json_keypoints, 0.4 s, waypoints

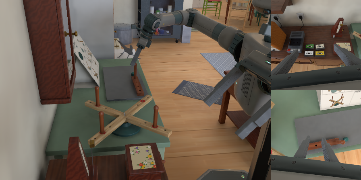R 617 -395 193, 38 -5 -92, -13 -99 0, 42. L 360 498 408, 65 20 -73, 31 -95 2, 128. Base. Camera 555 1034 743, 3 -89 -46, -100 -4 1
{"right": {"points": [570.9, -388.9, 303.8, 620.8, -364.0, 193.1, 612.6, -425.0, 192.8]}, "left": {"points": [281.9, 474.4, 495.9, 383.3, 427.7, 409.7, 336.9, 568.2, 406.2]}, "base": [0.0, 0.0, 0.000]}

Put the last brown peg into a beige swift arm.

{"right": {"points": [564.4, -514.6, 280.0, 614.7, -492.4, 169.0, 603.2, -552.9, 168.7]}, "left": {"points": [281.7, 473.5, 496.1, 383.2, 427.0, 409.9, 336.7, 567.5, 406.5]}, "base": [0.0, -0.2, 0.000]}
